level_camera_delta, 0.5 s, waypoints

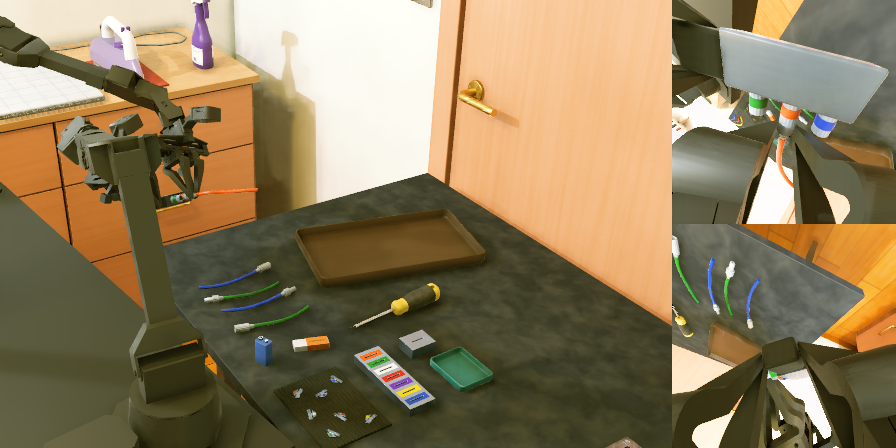R -328 788 1466, 51 81 29, -84 39 39, 28. L -257 789 1514, 38 67 -63, 49 43 76, 13. Camera 1751, 1 49 87, 100 -2 0

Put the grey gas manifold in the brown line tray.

R500500500501499501490 L502504500495500504490
